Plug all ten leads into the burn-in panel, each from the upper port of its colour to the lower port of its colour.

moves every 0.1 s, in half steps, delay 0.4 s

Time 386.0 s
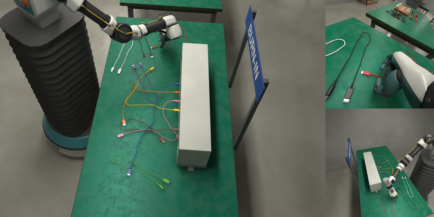C555 R501824598470596499494500600013t517527607i517567608m506543574r490540566l479539560e450755544

R470530498500504498500
R484528499
R492526499500502500500
R498514500
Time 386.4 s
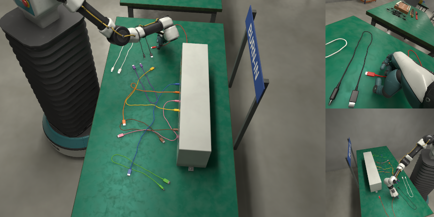C555 R497828598470595499497501600013t517527607i517567608m506543574r490540566l479539560e447758541

R496506500
R496506500t500500501
hold
hold
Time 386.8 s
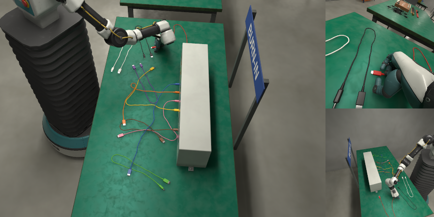C555 R494833598471596499499500600014t517527606i517567608m506543574r490540566l479539560e444760541

Rt500505501i500496501
hold
Ri501495500
Ri501495500
Ri500495500
Rt499498500i500495500
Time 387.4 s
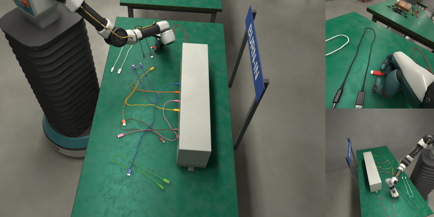C555 R494833598471596499499500600012t518528606i517566608m506543574r490540566l479539560e445760541

Rt499497500i500496500
Ri500496500
Ri500496501
Ri500496501
